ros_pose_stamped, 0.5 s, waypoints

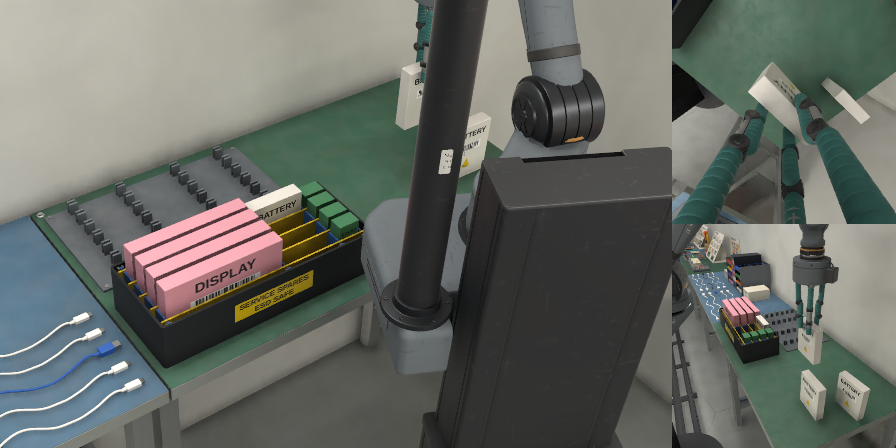R 562 -22 245, 1 0 -100, 90 44 1, 38. Base. Camera -936 491 1187, 75 -18 -64, -19 -98 6
pose: {position: {x: 0.5617, y: -0.0219, z: 0.2451}, orientation: {x: 0.531, y: 0.848, z: 0.002, w: 0.007}}
gripper: {position: 0.0383}
base: {forward: 0.0000, left: 0.0000, turn_left: 0.000}

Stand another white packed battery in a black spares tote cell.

pose: {position: {x: 0.4391, y: 0.1179, z: 0.2638}, orientation: {x: 0.529, y: 0.848, z: -0.001, w: 0.003}}
gripper: {position: 0.0277}
base: {forward: 0.0000, left: 0.0001, turn_left: 0.000}
